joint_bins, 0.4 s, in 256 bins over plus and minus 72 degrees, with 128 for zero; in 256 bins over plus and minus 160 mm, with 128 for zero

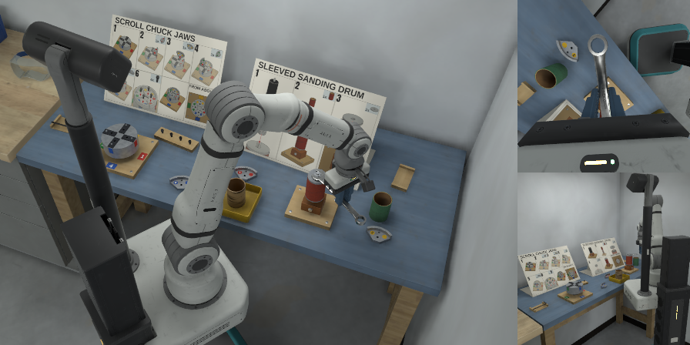R joints 7 12 118 0 48 85, 492 -56 1024, 2 -1 -100, -100 3 -2, 17. Torso joints 506. Base. Camera -233 -716 2203, 37 55 -75, 84 -55 1

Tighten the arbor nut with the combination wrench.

127 122 137 128 125 155 1 128 128 128 128
